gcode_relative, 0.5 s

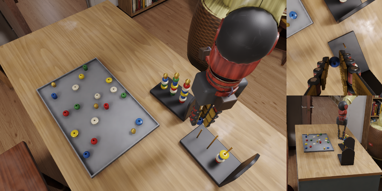R 636 88 194, -1 -1 -100, -73 68 0, 21. Base. Camera 920 93 668, -46 -31 -83, -55 84 0

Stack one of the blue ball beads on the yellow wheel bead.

G91 G1 X2.5 Y69.8 Z23.4 A-0.1 B-0.3 C18.9 S17.7
